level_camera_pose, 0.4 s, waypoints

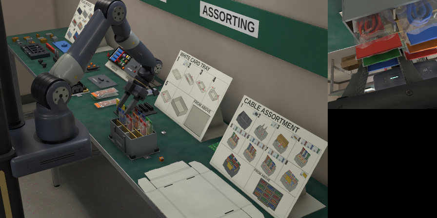R -175 863 1763, -55 74 -39, 56 -2 -83, 55. Base. Camera 1000, 0 44 90, 100 0 0
R456716691445574461556498417055 B500500500

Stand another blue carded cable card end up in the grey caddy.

R456715691445574461556498417070
